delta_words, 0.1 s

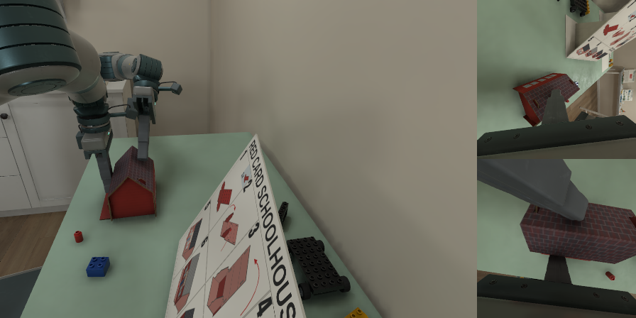R -320 437 649, 3 100 1, 26 0 -97, 0. L -229 349 667, 9 70 -71, 16 -71 -68, 0. Camera 1317, 2 46 89, 100 -5 0

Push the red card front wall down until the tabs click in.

R left 13 up 37 near 5 tipnear 2 tipleft 5 L right 3 up 14 away 3 tipleft 1
